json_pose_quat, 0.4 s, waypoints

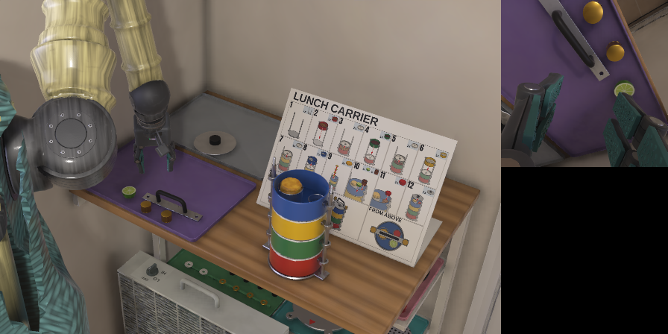R 518 -381 996, 30 -4 -95, 10 100 -1, 55. Base. Camera -882 -269 1985, 79 -20 -59, -23 -97 2
{"arm": {"position": [0.518, -0.381, 0.996], "rotation": [0.154, 0.047, 0.987, -0.011], "gripper": 0.055}, "base": [0.000, 0.000, 0.000]}

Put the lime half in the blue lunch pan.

{"arm": {"position": [0.526, -0.323, 0.957], "rotation": [0.175, -0.111, 0.978, 0.020]}}
